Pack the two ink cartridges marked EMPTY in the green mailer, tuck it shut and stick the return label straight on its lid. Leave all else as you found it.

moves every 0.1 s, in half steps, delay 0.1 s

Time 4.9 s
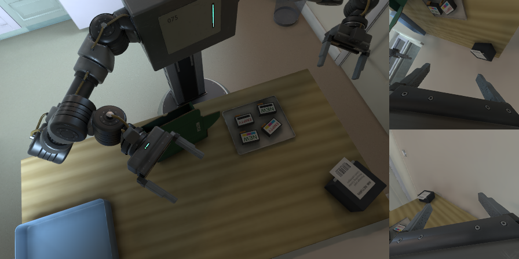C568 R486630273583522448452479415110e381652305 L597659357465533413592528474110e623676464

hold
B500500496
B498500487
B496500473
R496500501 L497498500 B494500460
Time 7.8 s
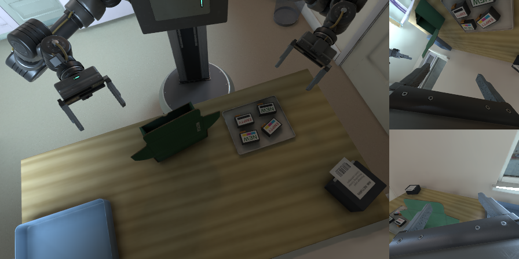C568 R438630317563522426429479433110e347652377 L568659364440533427580528447110e624676458

B465498561
B471499550
R496502498 L498500497 B479499537
L497500495 B488499523
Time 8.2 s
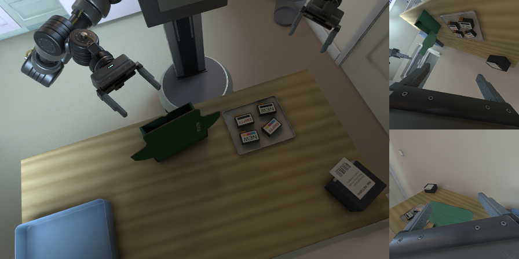C568 R458630326573522436440478423110e360652372 L581659392452533419587528460110e622676493

R497504495
R497502495 L497502492
hold
hold
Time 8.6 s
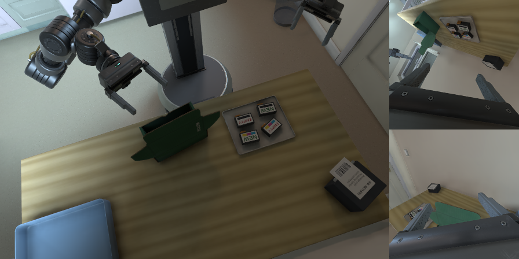C568 R460630326574522437441479422110e361652372 L581659393453534418588528461110e622676496

hold
hold
hold
hold
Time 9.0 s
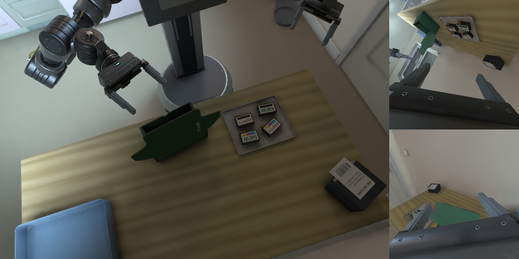C568 R460630326574522437441479422110e361652372 L581659393453533418588528461110e622676496

hold
hold
R543502506508504504469 L503504493510494510460 B500500500
R585504508516506508500e582430446 L503508483521486519460
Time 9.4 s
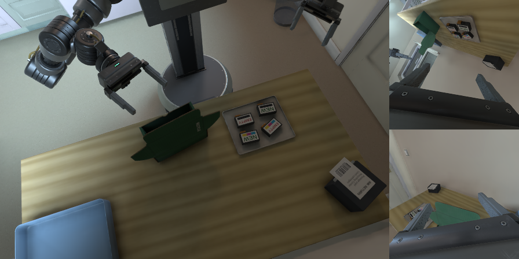C568 R462630326574524437440480422110e363651370 L581659393453534418588531463110e622675495

R611506511520508510500e595394444 L506512478526482526460
R609512511518508512500e589388459 L508512480527482527468
R601516514518508512500e591394469 L503510483527484527500
R593522512517508510500e592398481 L500508483526484526500
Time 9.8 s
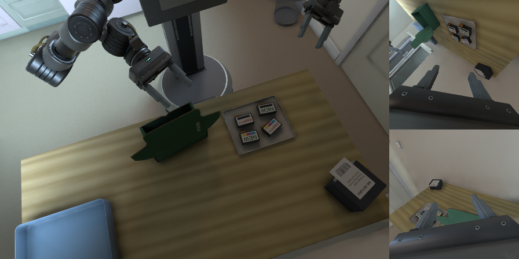C568 R484633329568537437438485423079e382631360 L582661389456541420583552481070e624672490

R590530512517508510500e589404490 L500510480526484526500e510470483
R590534512517508510500e591414496 L503510480527482525500e513462483
R587538512516508508500e596442497 L504508482527482525500e510470483
R583542512516506508500e596458500 L500508483526482526500e506472478
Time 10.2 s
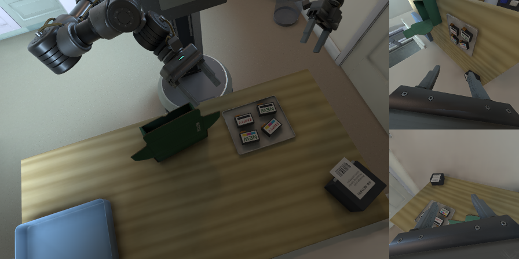C568 R502639331562549438434489426079e401614359 L583663385458547423573568501066e626666486

R579550510516506508500e594472501 L502510482526484526500e505478477
R576554510515506507500e591486504 L502510482525484524500e504478475
R574560511513506508500 L502510482525484524500e503480473
R571564510513506508500 L502508482526482526500e503474473
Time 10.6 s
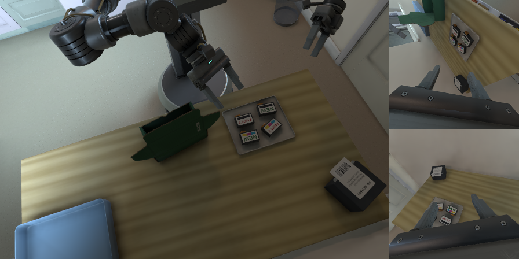C568 R518650333556558441431493428079e420611360 L583666381457553427559578522066e627662481

R566570509512506506500 L502508482526484526500e503474476
R562574507511504505500 L500510483526484526500e502476479
R560578509511504505500 L500510483525484524500e502476479
R559578507511504505500 L500508483526484523500e501476477
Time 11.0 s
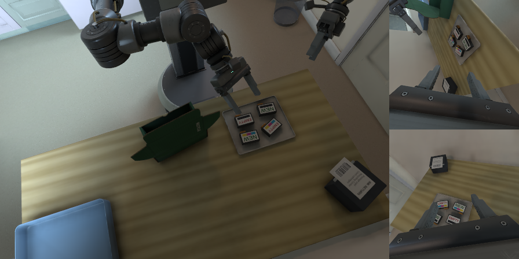C568 R531665335551565444429496430079e435617361 L583668378455558432540581542066e627657476

R559582510512506506500 L500508483526484523500e500478476
R557582508510506507500 L500508483526484526500e499480474
R559582510509504506500 L500510483526482526500e498484477
R557580508511504505500e566558524 L502508482525482524500e496488474
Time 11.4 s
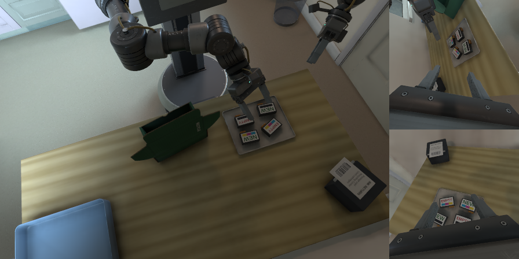C568 R543681336546572448427498432079e450626365 L584669374452562437520577560066e627653471

R557582508511504505500 L500508483525484524500e496488474
R555578508511504505500 L498506484524486523500e496484478
R536548506 L500504490516490516500
R515518504
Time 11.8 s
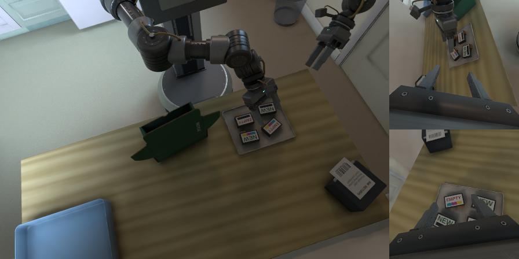C568 R553696338542577452425500434079e462636371 L584671371449563442503569573066e626650467

hold
hold
R497500500
R505520494
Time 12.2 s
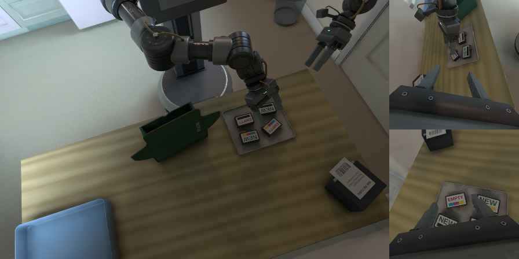C568 R553696338543576452425500434079e462636371 L584671371449563442502568573066e626650467

R517556486
R520574480
R519566482
R511542485500502500500
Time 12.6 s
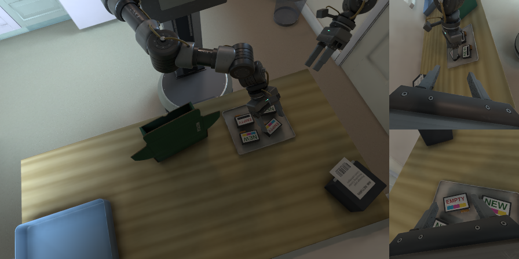C568 R557708335542577452425500434079e466643373 L584671371449563442502568573066e626650467

R507522493
R502510496500500500484
R502504499
hold
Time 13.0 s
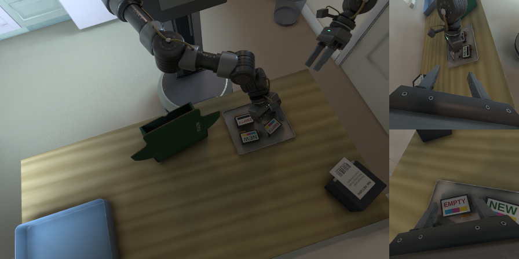C568 R558711333542577452425500434068e468645375 L584671371449563442502568573066e626650467

hold
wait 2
R493458500500502500500 L500502493510494510500e499494491
R481416501 L500506486520488518500e496486481
R465400506500504500500 L499506481525484524500e494488475
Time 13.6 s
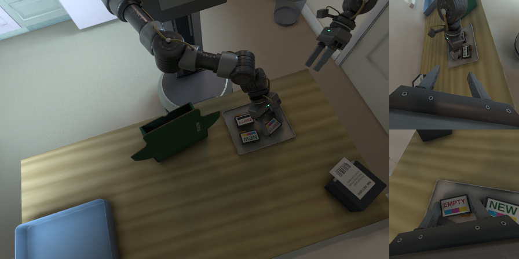C568 R557706334542576451424500435067e466641373 L584671370447563443497565576066e626649465

R449418514500506500500 L497506482525484524500e494488475
R431442527500508500500 L497506482526484526500e494486477
R417462535500508500500 L500508483526482526500
R401480541501508502500e430474467 L500508483525482524500
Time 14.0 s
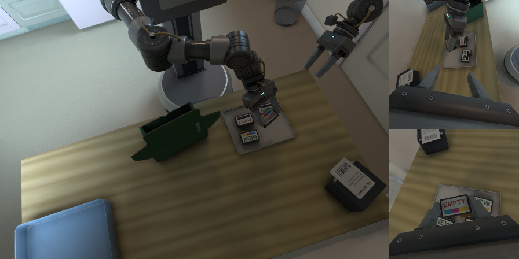C568 R546691337540576449422500438067e455633367 L584673366442563448479549584066e625647460

R397486542501508502500e433448475 L499508481525484524500
R391488536501508502500e433426482 L500506483525484524500e493490476
R388488529501508502500e433414489 L500504483525484524500e494488475
R386488515501510502500e429410497 L500504483524484523500e492486479
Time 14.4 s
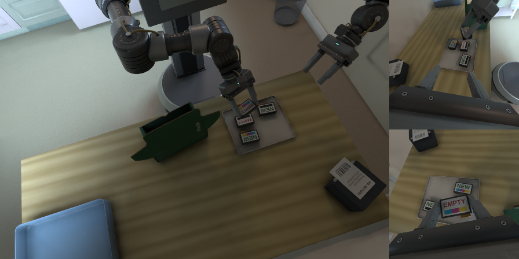C568 R526688345538576447419500442067e442621362 L584674363437561452462529588066e623646455

R385488504501510502500e424420498 L497506482525484524500e494490477
R389492489501510502500e417452493 L499506481525484524500
R394496480501508502500e411480490 L500506483524484523500
R403500468501508502500e410498488 L499504488515490514500
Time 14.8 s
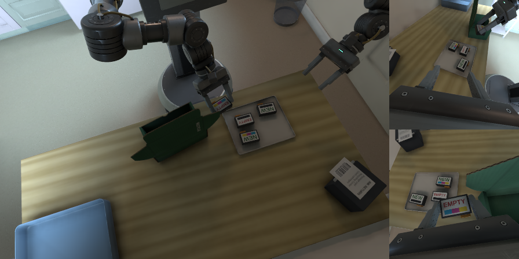C568 R504686345534576445415500447067e426610361 L584675359432558455449506586066e621645451

R412504460501508502500e411506490
R417506456500508500500e414512493
R421508455500508500500e413516496 L501498502500500500500
R423508454500506500500e416518499 L500498500
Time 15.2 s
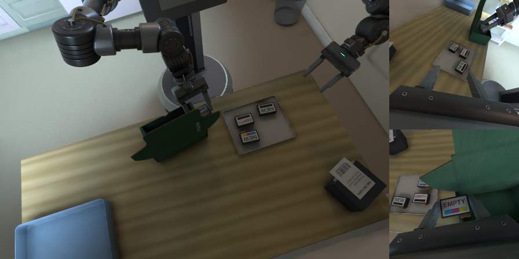C568 R486687337531576444413500451067e408612359 L584676358431557456446500584066e621645450

R427510456500506500500e421518503
R450506472
hold
hold
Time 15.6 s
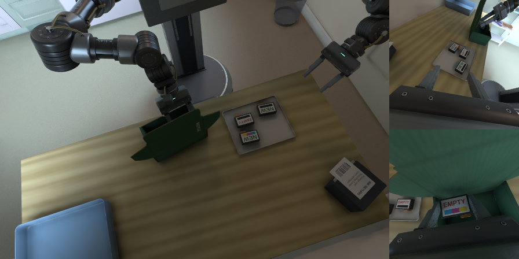C568 R474688329530577443411500454067e397615360 L584676358431557456446500584066e621645450

hold
hold
hold
hold
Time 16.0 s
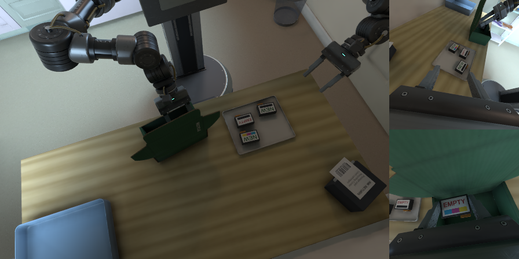C568 R475688329529577443411500454067e397615360 L584676358431557456446500584066e621645450

R500500500
L500500500
hold
hold
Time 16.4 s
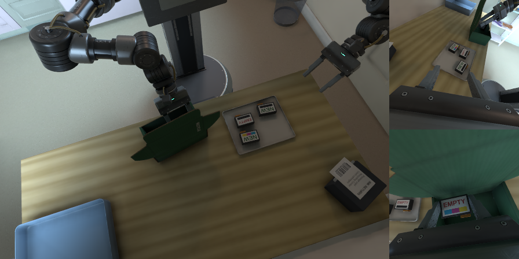C568 R475688329529576443411500454067e397615360 L584676358431557456446500584066e621645450

R509542489
R519584479
R518606480
R509594489
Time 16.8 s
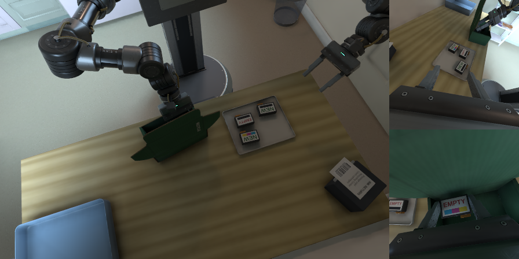C568 R477701326529577443411500454067e400625357 L584676358431557456446500584066e621645450

R502566499e505544494
R500538500500500500510
R500516500500500500509
hold
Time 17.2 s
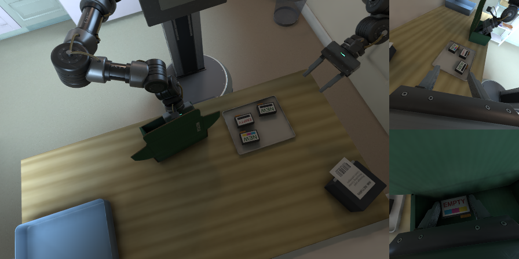C568 R477711326529577443411500454067e401631356 L584676358431557456446500584066e621645450

R500502500
hold
hold
hold
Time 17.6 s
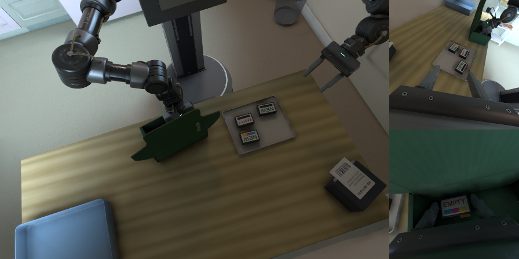C568 R478711326529577443411500454076e401632356 L584676358431557456446500584066e621645450

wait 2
R497452507
R495408513500500500503
R501384519
R511400526500502500500
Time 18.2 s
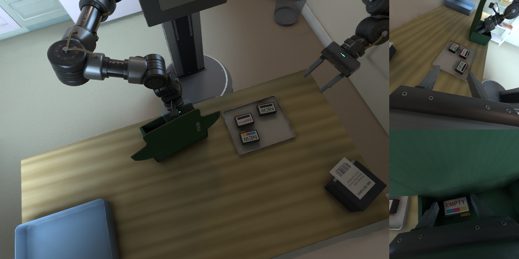C568 R477700327529577443411500454076e400622358 L584676358431557456446500584066e621645450

R537432535500506500500e559434510
R564464545500508500500e600434512
R586486554500510500500e636432521
R594494556500512500500e649436533
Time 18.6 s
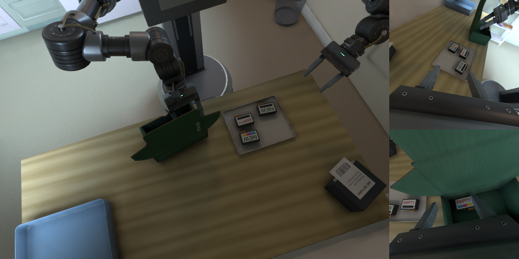C568 R486688335528576442409501458079e417608361 L584676358431557456446500584066e621645450

R591502548501512502500e642462536
R590508539501512502500e631476542
R587514529500510500500e621486546
R587518522499510498500e609502542
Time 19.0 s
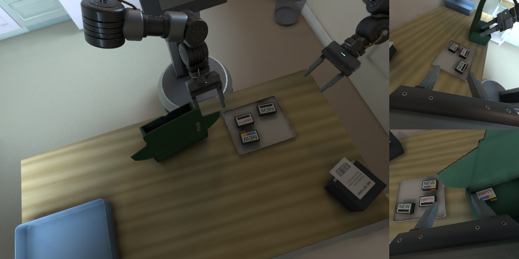C568 R504689344522577440406500465079e444602369 L584676358431557456446500584066e621645450

R585520513500510500500e593522534
R583524507500510500500e584534531
R582526501500508500500e578538533
R576524500500508500500
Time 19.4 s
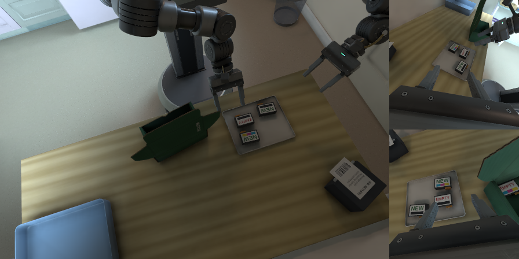C568 R521693347518577439404500472079e462608376 L584676358431557456446500584066e621645450

R550516501
hold
hold
hold
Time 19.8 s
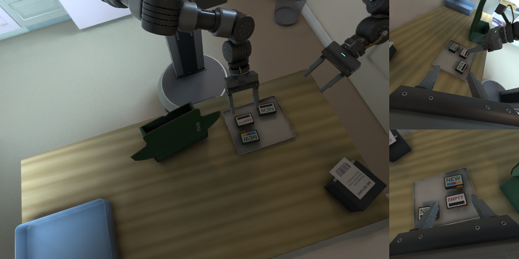C568 R530696347515577438403499475079e468611379 L584676358431557456446500584066e621645450

hold
R505536487
R507570475499498498500
R506578471e499576478
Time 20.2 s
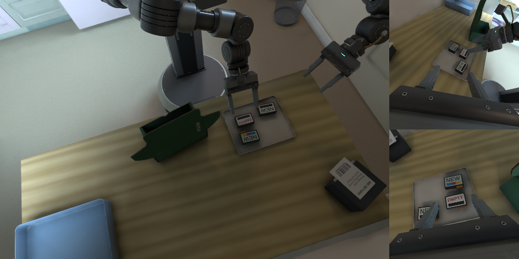C568 R530700345516577438403500475079e469617378 L584675359431557456446500584066e621645450

R504554475e497560482
R501530484
R501514494500500500484
R500508500
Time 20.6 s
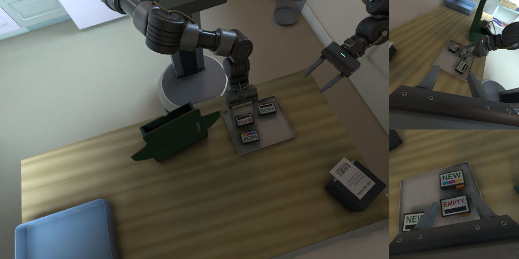C568 R531710341517577438403500474079e468625376 L584676358431557456446500584066e621645450

hold
R499502498
hold
hold
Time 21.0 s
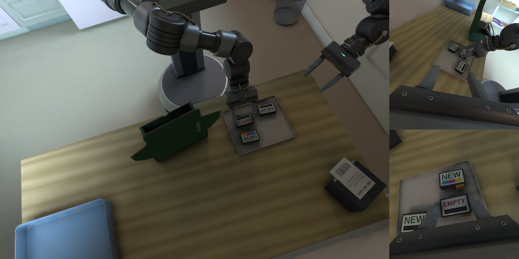C568 R531711341517577438403500474067e468625376 L584676358431557456446500584066e621645450

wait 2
R493458497
R483416497500498500500
R471398504499496498500
R456414517500496500500
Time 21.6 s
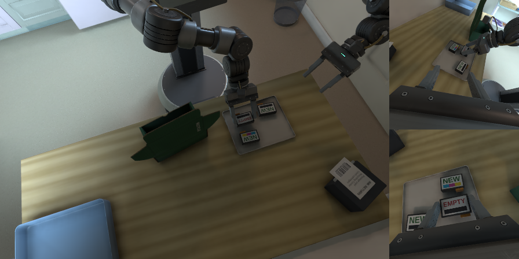C568 R529701341517577438404500473067e463616374 L584676358431557456446500584066e621645450

R438440530500494500500e446434490
R422460539500494500500e443426496 L493500497
R407472532500492500500e434432493 L464502481
R402476514501492502500 L431504466
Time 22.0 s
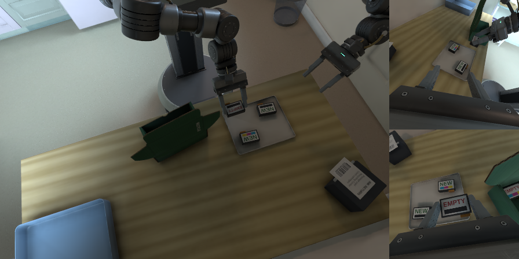C568 R516689347520576438405501469067e452602373 L583676358431557456446500584066e620646449

R403482485501494502500 L410508456
R406490462501494502500 L406510454
R413496451500494500500 L407510453
R417500453500494500500 L411508455
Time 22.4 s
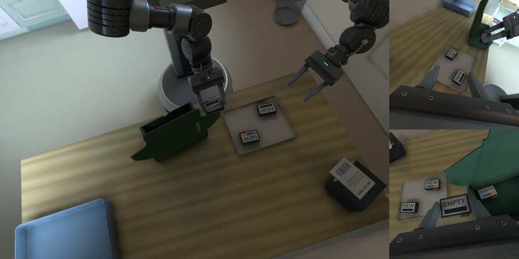C568 R497686343523576440406500465067e431599367 L566677349431557456446500584066e614650439

R419504455500494500500 L410508456
R417506453500494500500 L409506455
R417506453500494500500 L409508455
R419506455500494500500 L410508454
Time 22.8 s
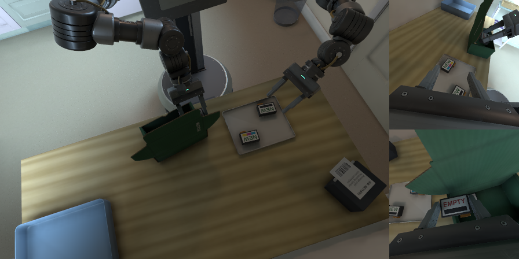C568 R481687333525576441408500461067e409603363 L548679340431557456446500584066e606652428

R419506455500494500500 L410508456
R419506455500494500500 L410506456
R419504455500494500500 L410506456
R424504459500494500500 L415508457
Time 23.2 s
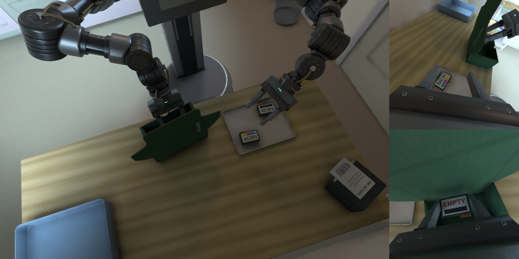C568 R465688324528576442410500457067e387609364 L530681330431557456446500584066e594653417

R451502473 L446504472
R480500490500498500500 L480502490
hold
hold
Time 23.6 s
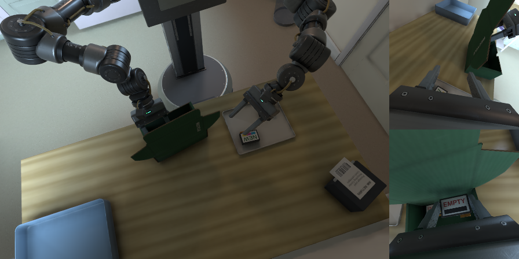C568 R456689319529577443411500455067e379612365 L520681325431557456446500584066e588653413

hold
hold
hold
R500500500
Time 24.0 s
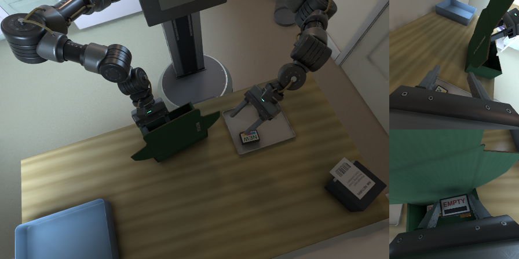C568 R456688319529577443411500454067e379611365 L520681326431557456446500584066e589653413

hold
hold
hold
R507542490500498500490 L490504497
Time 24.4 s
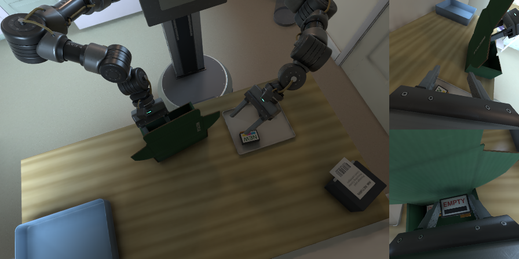C568 R456689319529577443411500455067e379612365 L521681326431557456446500584066e589653413

R513582481e518552480 L481508494e489496491
R510606480e518568477 L474512491
R505594487e513560483 L475512489
R500572497e509548489 L474510491
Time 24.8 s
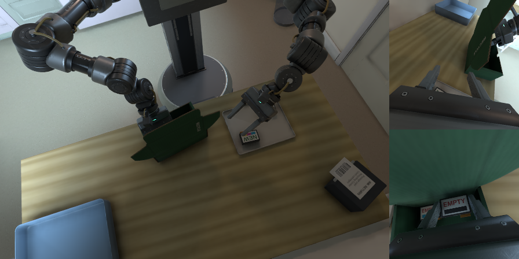C568 R458704316530577443411500454067e382623362 L517683324431557456446500584066e586653412

R501550502 L475508493
R500532503 L477510495
R498522501 L476512497
R498524501 L470510517
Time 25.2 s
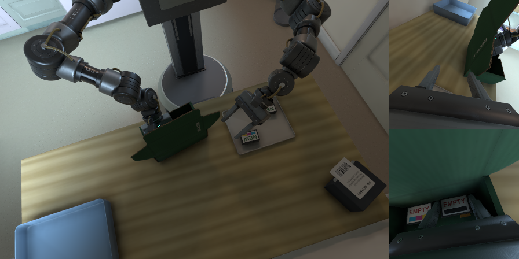C568 R458711316530576442411500454067e383627361 L512685323431557456446500584066e583655410

L462504540
L452498549502504499500
L441494545500506500500
L427484525500510500500
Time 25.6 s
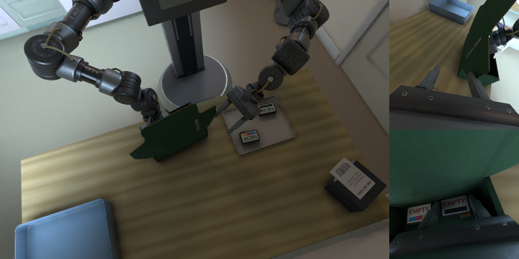C568 R458711316530576442411500454067e382627361 L504686331431558457447500585065e583659411

R498524501 L421476503501510502500
L425466478501510502500
L430466464501510502483
L443476465500510500500
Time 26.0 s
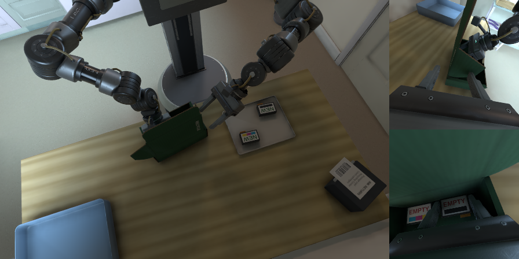C568 R458711316530576442411500454067e383627361 L490680331428557461453500588066e573654405

R498522501 L457490474500510500460
R498516501 L479500481500506500460
R498510501501500502510 L495502486500502500461
R498504501 L500504490
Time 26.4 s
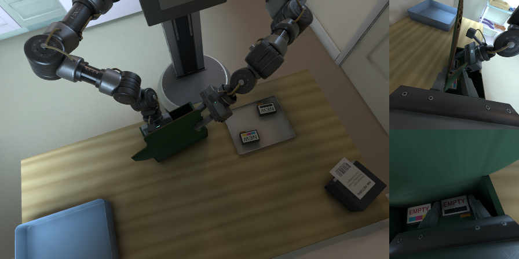C568 R458711316530576442411500454067e383627361 L483678326426557465458500591018e566650401

R498502501 L501504492
R498500501 L501506494
hold
hold
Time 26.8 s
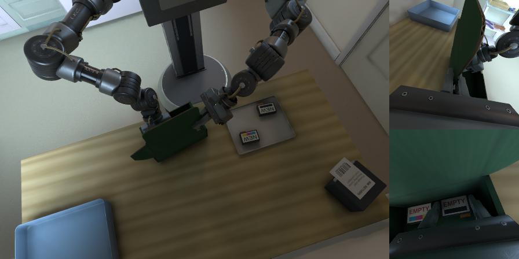C568 R458711316530576443411500454067e383627361 L483678325426557466458500591007e565649401

hold
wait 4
R502500499
hold
hold
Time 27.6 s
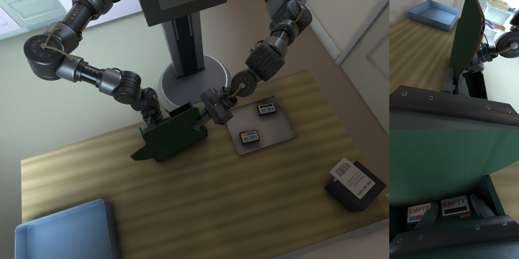C568 R458711316529576443411500454077e383626361 L483678325426557465458501591007e565649401

R502502499
hold
hold
hold
R497454507502494499500
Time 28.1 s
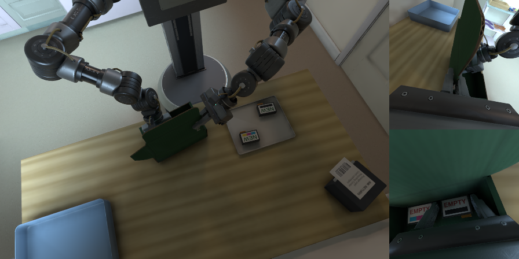C568 R459711316529576443411500454077e383626361 L483678325426557465458501591007e565649401

R491412511502486499460
R471392508501476502460
R449410504504466502460e414454549
R437424491505460504460
